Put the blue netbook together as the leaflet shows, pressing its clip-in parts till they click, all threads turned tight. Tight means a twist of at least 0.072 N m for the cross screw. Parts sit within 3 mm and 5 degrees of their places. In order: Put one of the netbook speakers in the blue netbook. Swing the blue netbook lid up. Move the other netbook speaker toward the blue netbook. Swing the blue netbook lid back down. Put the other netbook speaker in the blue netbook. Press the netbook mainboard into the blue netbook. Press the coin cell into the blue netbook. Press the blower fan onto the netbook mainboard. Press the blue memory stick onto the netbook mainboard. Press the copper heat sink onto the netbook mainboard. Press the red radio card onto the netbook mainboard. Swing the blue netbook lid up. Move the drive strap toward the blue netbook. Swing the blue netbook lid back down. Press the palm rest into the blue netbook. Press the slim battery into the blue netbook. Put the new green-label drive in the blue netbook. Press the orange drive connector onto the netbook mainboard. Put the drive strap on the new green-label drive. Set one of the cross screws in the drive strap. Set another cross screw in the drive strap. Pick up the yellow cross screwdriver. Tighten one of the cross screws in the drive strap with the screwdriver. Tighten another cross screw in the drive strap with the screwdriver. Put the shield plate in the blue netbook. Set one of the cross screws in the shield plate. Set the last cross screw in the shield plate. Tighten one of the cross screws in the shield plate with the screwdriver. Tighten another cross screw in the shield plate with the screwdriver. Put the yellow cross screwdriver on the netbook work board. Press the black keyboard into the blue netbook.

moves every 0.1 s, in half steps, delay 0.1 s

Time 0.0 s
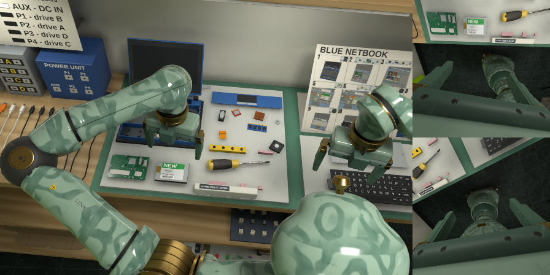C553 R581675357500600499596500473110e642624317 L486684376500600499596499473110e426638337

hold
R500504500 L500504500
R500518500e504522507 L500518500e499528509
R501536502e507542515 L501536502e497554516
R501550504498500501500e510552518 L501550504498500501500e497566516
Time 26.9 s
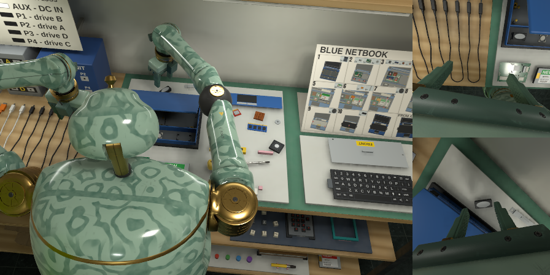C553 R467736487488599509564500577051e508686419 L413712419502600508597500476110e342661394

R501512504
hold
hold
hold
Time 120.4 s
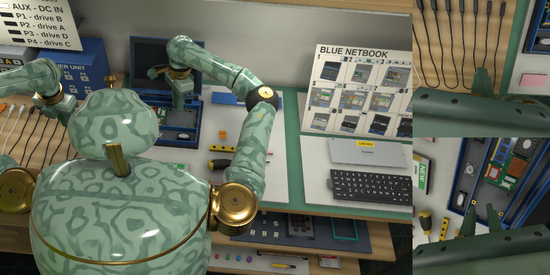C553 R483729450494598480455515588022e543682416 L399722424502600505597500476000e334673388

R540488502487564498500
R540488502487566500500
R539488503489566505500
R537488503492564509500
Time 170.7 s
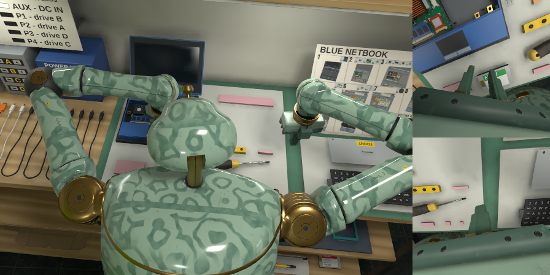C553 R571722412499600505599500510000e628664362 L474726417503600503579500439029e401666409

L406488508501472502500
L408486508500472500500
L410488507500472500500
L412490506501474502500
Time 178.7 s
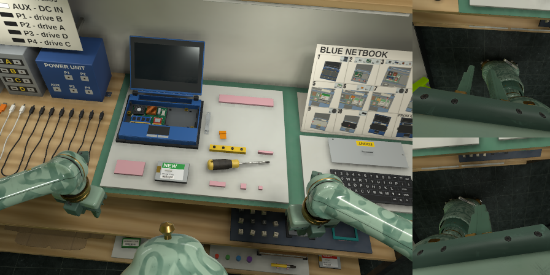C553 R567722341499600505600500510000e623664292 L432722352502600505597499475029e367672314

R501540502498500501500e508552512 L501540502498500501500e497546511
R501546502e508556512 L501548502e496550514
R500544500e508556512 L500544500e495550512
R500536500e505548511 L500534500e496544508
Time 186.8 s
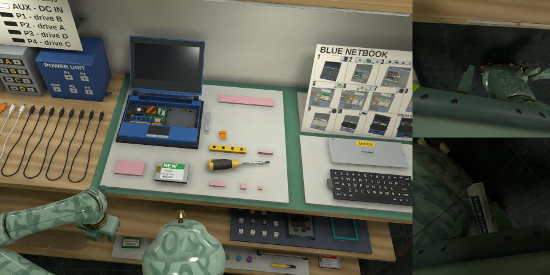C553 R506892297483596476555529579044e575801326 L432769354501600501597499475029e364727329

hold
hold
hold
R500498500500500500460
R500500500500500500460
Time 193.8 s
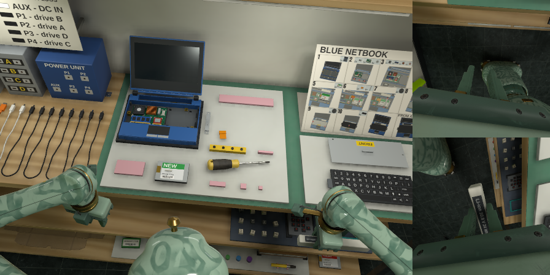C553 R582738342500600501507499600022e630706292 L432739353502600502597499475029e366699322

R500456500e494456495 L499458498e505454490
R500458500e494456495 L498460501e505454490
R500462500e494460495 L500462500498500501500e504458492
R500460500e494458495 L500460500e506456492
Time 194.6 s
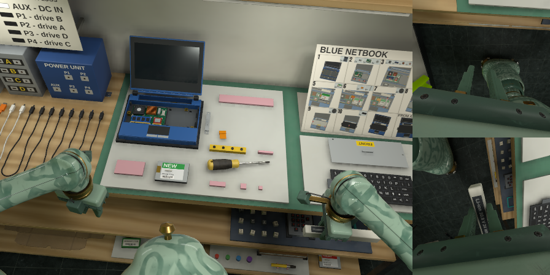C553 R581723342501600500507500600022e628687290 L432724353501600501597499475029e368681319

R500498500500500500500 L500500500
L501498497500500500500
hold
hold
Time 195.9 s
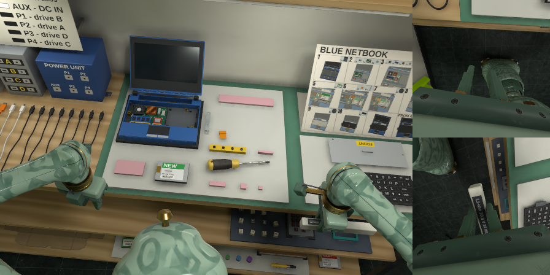C553 R580723348500600500507500600022e627688296 L431724359501600501597499475029e367681324

B519506500
B521507500
B523508500
B524508500
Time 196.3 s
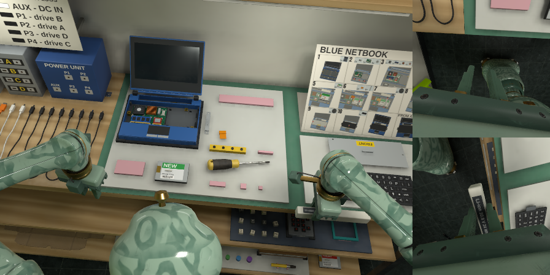C553 R578723356500600500507500600022e625688304 L429724368501600501597499475029e365681333

B525508500
B526508500
B527509500
B528509501
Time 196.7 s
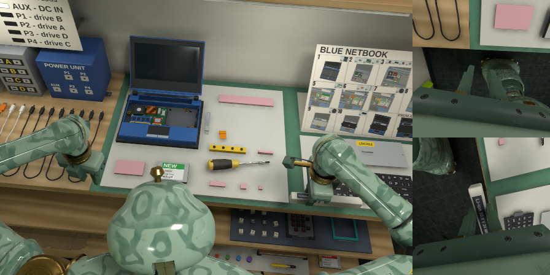C553 R575723368500600500507500600022e621688318 L426724380501600501597499475029e361681346

B528509500
B528509500
B528509500
B527509500
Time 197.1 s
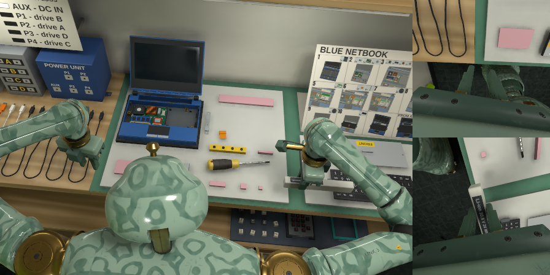C553 R572723379500600500507500600022e619688327 L423724391501600501597499475029e359681356

B527509500
L499498498 B526508500
B526508500
B524508500
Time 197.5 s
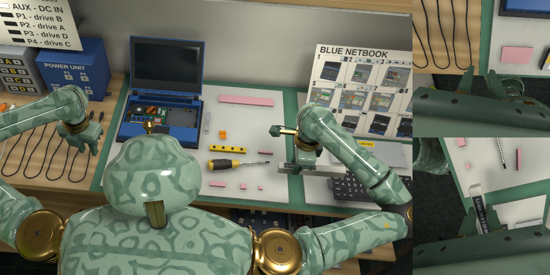C553 R570723391501600500507500600022e616688339 L420724402501600501597499475029e356680367

B523508500
B522507501
B521507500
B518506500
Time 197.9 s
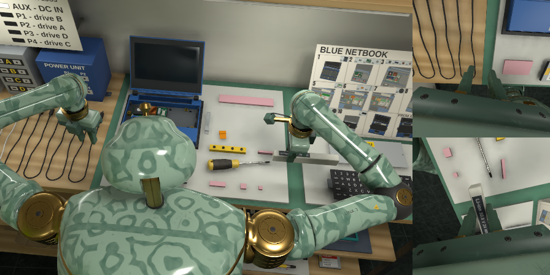C553 R567723401501600500507500600022e614688350 L417724412501600501597499475029e354680377

B516505500
B514505500
B513504500
B510503500
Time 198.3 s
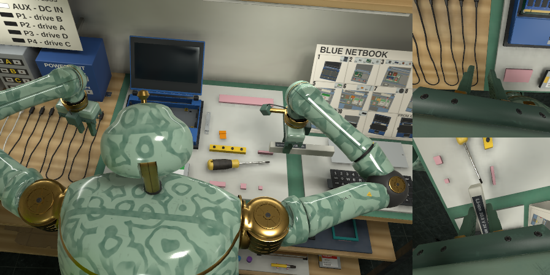C553 R565723408500600500507500600022e612688357 L416724420501600501597499475029e352680385

B508502500
B506502500
hold
hold
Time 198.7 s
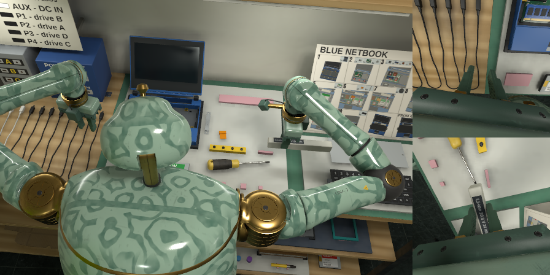C553 R564723412500600500507500600022e611688361 L415724424501600501597499475029e351680388

hold
hold
R500498500
hold
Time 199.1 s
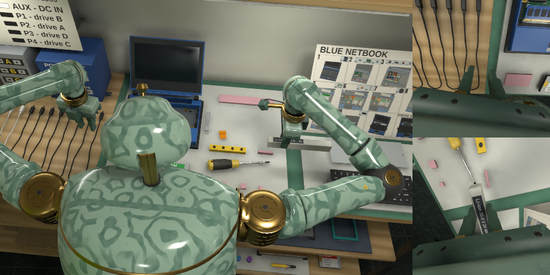C553 R564723412500600500507500600022e611688361 L415724424501600501597499475029e351680388

hold
hold
R498498501
R489502512
R477504528
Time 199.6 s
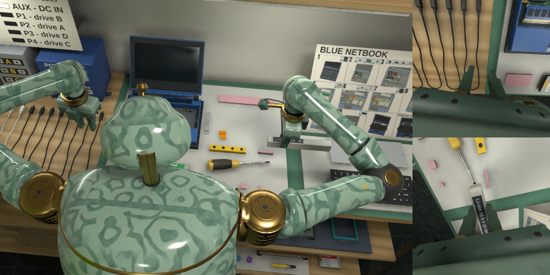C553 R564723413500600500507500600022e611688361 L415724424501600501597499475029e351680388

R456510555500500500500
R439516580
R429520593501500502500
R425520597
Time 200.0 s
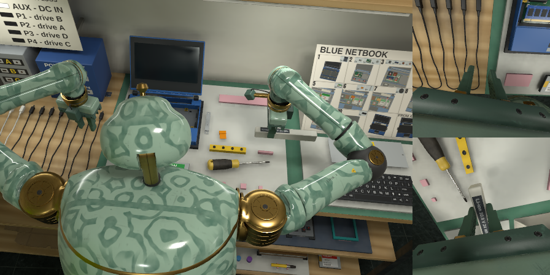C553 R552726429500600499507501600022e602689379 L415724424501600501597499475029e351680388

R422520600
R421520598
R428524592503500501500
R438530578
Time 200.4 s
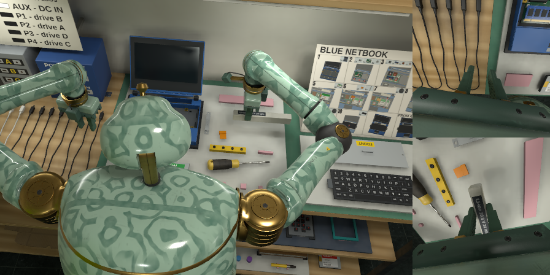C553 R536731449499600499507501600022e585693398 L415724424501600501597499475029e351680388

R460540552
R479548527
R493542511
R499528503
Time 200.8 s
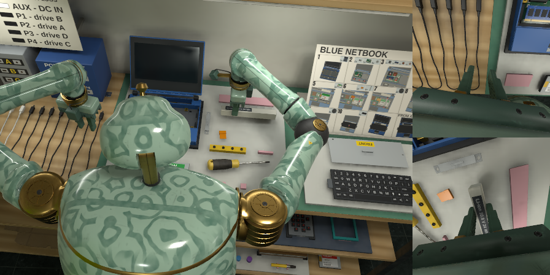C553 R530740456499600499507501600022e578697403 L415724424501600501597499475029e351680388

R500512500e497518499
hold
hold
hold
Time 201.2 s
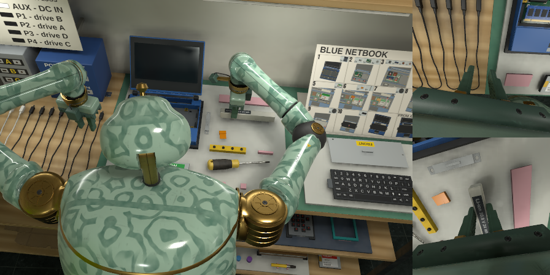C553 R530743457498600500507500600022e577701402 L415724424501600501597499475029e351680388

hold
R499500498
R499504498
R499508498
R501510497
R501510497
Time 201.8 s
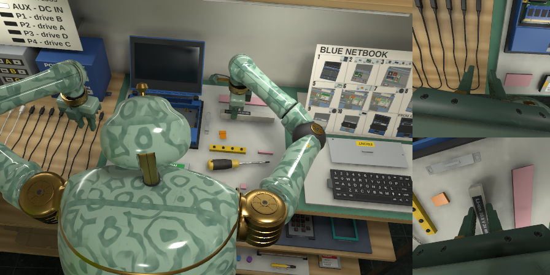C553 R530744457499600500507500600022e577702402 L415724424501600501597499475029e351680388

R502508499500502500500
R500508500
R500498500500500500500
hold
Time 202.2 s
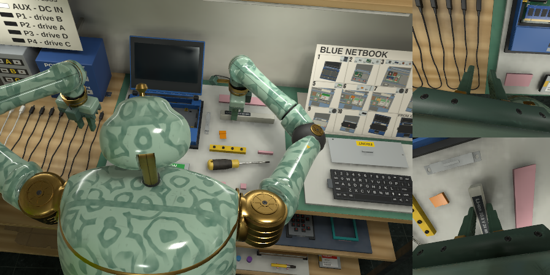C553 R530745457499600500507500600022e577703402 L415724423501600501597499475029e351680388

hold
hold
hold
hold
R499498498500502500510
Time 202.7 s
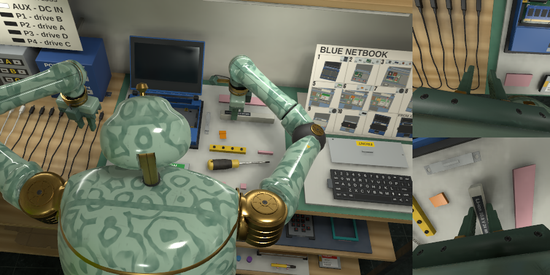C553 R530745457499600500507500600022e577703402 L415724424501600501597499475029e351680388

R499498498500502500508
hold
R500500500
R500498500
R499494498
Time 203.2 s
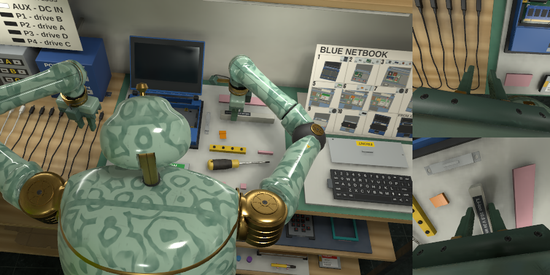C553 R530745457499600500508500600030e577703402 L415724424501600501597499475029e351680388

R499486498
R502474499
R504462499
R514456498
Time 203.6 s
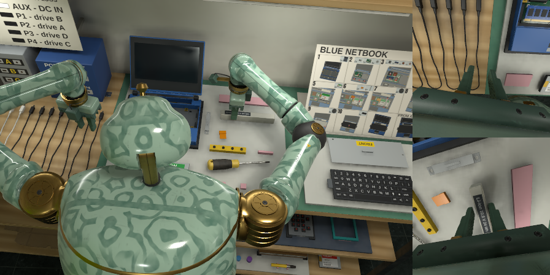C553 R530742457498600500508500600030e577701402 L415724424501600501597499475029e351681388

R528458496
R551472495499500498500
R563488495
R553500496
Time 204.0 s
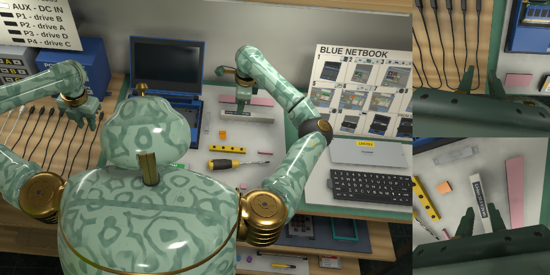C553 R536734456499600500508500600030e581696401 L415724424501600501597499475029e351680388

R532504496
hold
R504500499
hold
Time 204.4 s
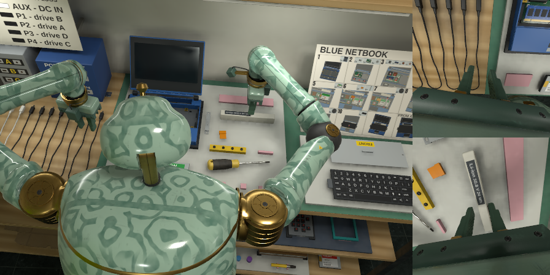C553 R544735456499600500508500600030e585696398 L415724424501600501597499475029e351681388

hold
R504504499501500497506
R506510498
R512520498
R514526498500498500500
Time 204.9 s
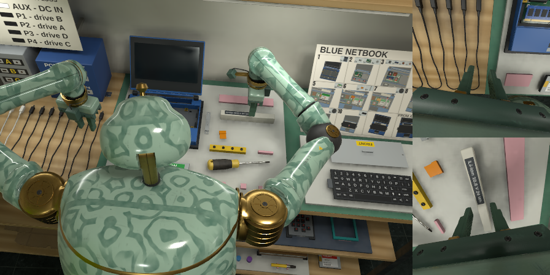C553 R545736456500600500508500600036e585697398 L415724424501600501597499475029e351680388

R512528498
R508524498
R504518499
R500510500
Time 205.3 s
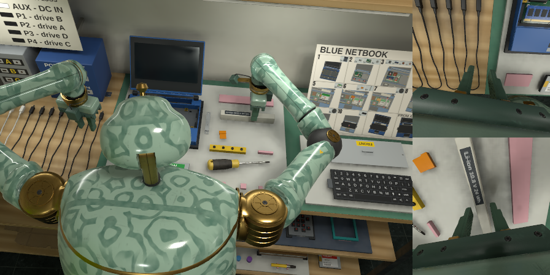C553 R547742455500600500507500600036e586700396 L415724424501600501597499475029e351680388

R500504500
hold
hold
hold
R499500498500500500464
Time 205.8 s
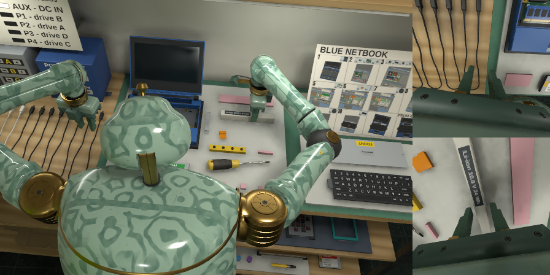C553 R547743456500600500507500600036e586701396 L415724424501600501597499475029e351680388

hold
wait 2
R499494498
R499484498
R498466501
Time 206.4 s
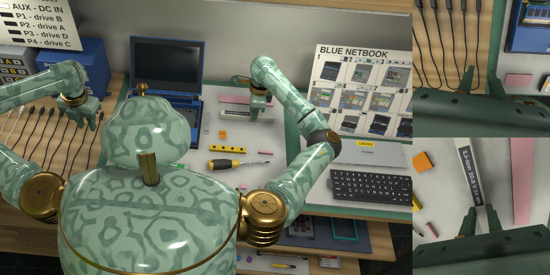C553 R547743455501600500507500600022e586701396 L415724424501600501597499475029e351681388

R496448499
R478444503
R449454510
R417472517e445484540
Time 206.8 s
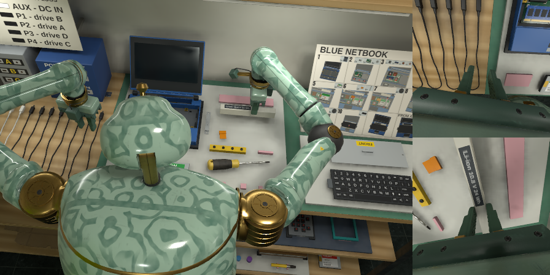C553 R544733456501600500507500600022e583694399 L415724423501600501597499475029e351680388

R391486521
R379496523
R374496525
R374498525
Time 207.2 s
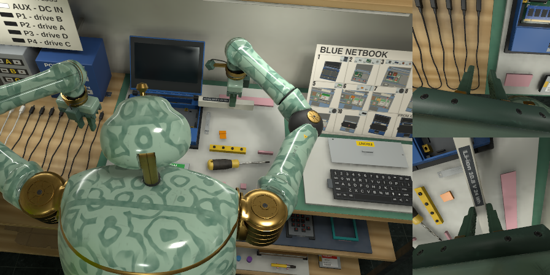C553 R525731460501600499507500600022e570692407 L415724424501600501597499475029e351681388

R373498523
R374498525
R372498525
R381502522
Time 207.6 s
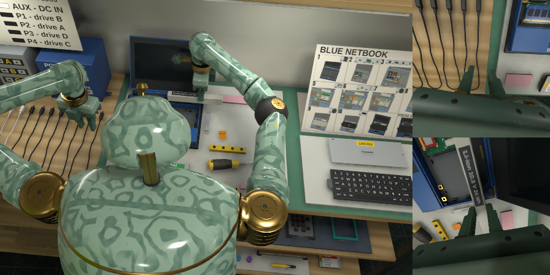C553 R495731466501600499507501600022e539689415 L415724424501600501597499475029e351680389

R397506519
R425512515
R459516509
R484512503
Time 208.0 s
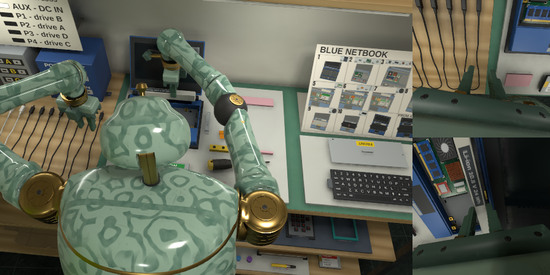C553 R476733470501600499507501600022e519688413 L415724424501600501597499475029e351680389

R498506501501500502500
hold
hold
hold
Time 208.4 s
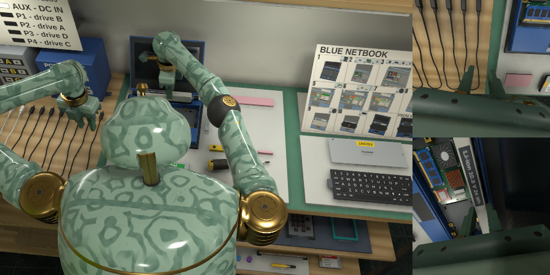C553 R474735470500600500507500600022e517688412 L415724424501600501597499475029e351681388

R503498501506500500500
R505500503516498497500
R506502500520498496500
R504502499516500497500
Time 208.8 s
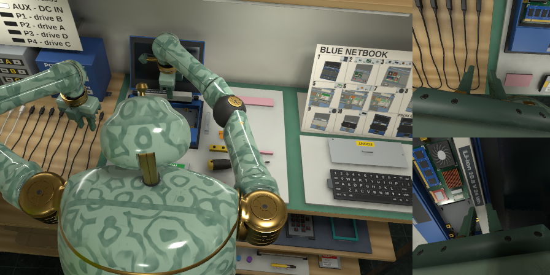C553 R475735471502600509506491599022e523690414 L415724424501600501597499475029e351681388

R501502497510500499500
R501502497
R499502498
R497502499
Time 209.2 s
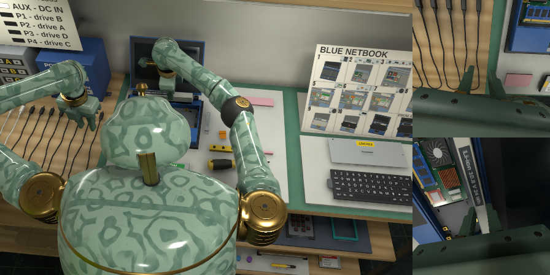C553 R475736471503599514506486599022e526691414 L415724424501600501597499475029e351681388

R496504499
R494504500
R496504499
R494504500
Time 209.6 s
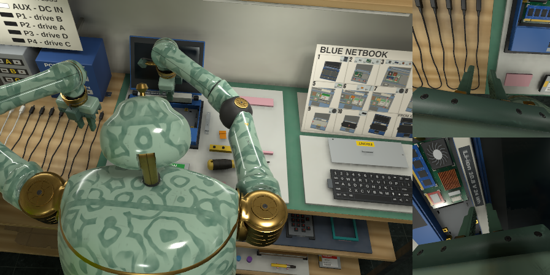C553 R474737471502599514506486599022e525692414 L415724423501600501597499475029e351681388

R497502499500500500500
R497502499500500500500
R499502496501500502500
R500502494
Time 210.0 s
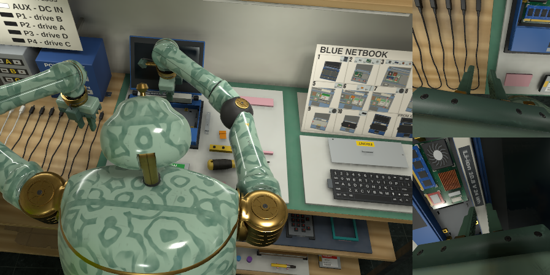C553 R475737471501599514506486599022e526692414 L415724424501600501597499475029e351681388

R500502492
R500502492
hold
R501500496
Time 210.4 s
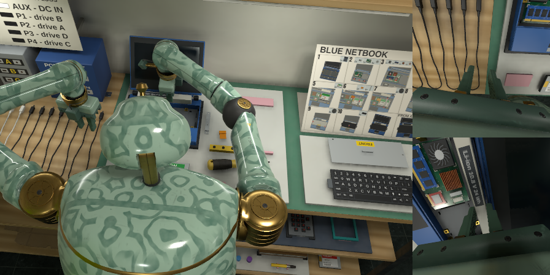C553 R474738470501599514507486599022e528693414 L415724424501600501597499475029e351681388

R501500497494500500500
R500502500489500499500
R500500500487498500500
R501500502490498501500
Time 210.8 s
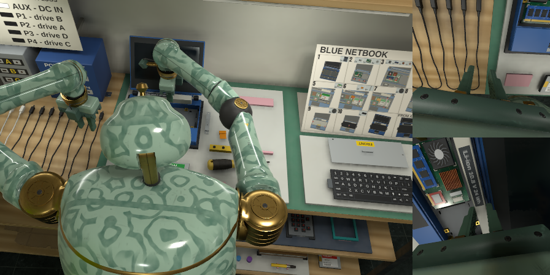C553 R475738470501600508507492599022e524692414 L415724424501600501597499475029e351681388

R501500502492500502500
R500498500496500501500
hold
hold
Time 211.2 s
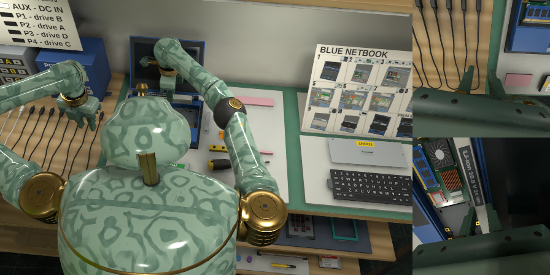C553 R475738471500600504506496600022e521692413 L415724424501600501597499475029e351681388

R500498500500500500510
R500498500500500500503
hold
R501496502
R496492501
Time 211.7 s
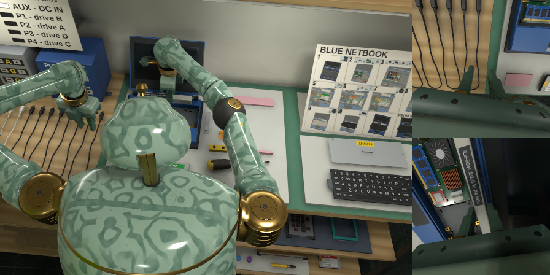C553 R475738470500600504507496600024e521691413 L415724424501600501597499475029e351681388

R488488502498500501500
R477488501496500499500
R475494501496500499500
R479496500496500499500
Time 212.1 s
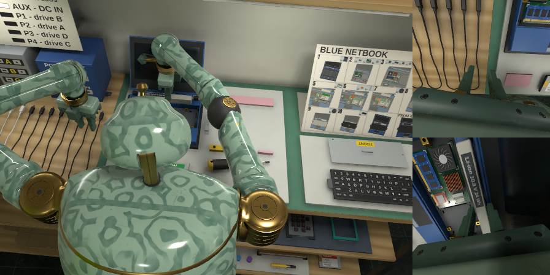C553 R472737471500600502507498600025e515689412 L415724424501600501597499475029e351681388

R489498499
hold
hold
R502500499502500499475
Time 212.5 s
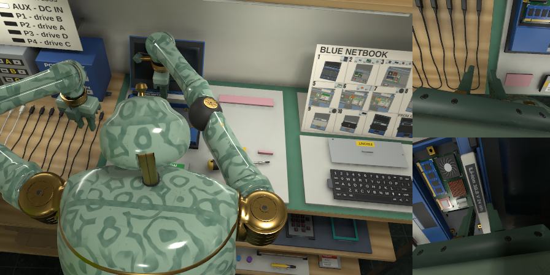C553 R469736471500600500507500600025e504686408 L415724424501600501597499475029e351681388

hold
hold
hold
hold
